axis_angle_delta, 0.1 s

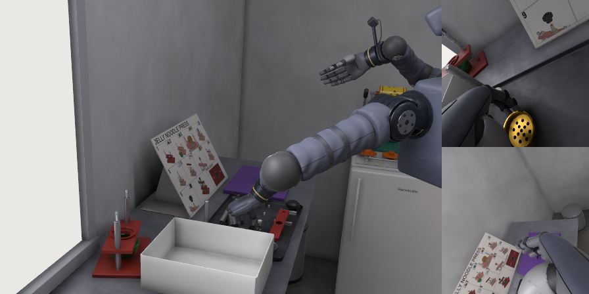R 458 109 503, 38 84 -38, 81 -50 -30, 96, tips 15 -12 123, 21 106 124, 4 106 125, -13 107 122, -28 104 102. L 392 458 26, -1 -1 -100, -51 -86 1, 52, tips 15 -12 124, 24 -78 125, 5 -79 125, -9 -40 59, -21 -40 53. Base. Camera -732 1150 711, 84 -46 -30, -47 -88 4

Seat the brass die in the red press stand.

right position: 0.0 0.0 0.0; thumb: 0.0 0.0 0.0
left position: 0.1 0.4 3.5; rotation: 0.67 -0.73 -0.16 0.2; gripper: 3.7; thumb: 0.2 -3.0 -0.6; index: -0.2 1.6 -0.3; middle: 0.0 1.5 -0.4; ring: 0.0 -0.1 -0.1; little: 0.0 0.0 -0.1
base: 0.0 0.0 0.0
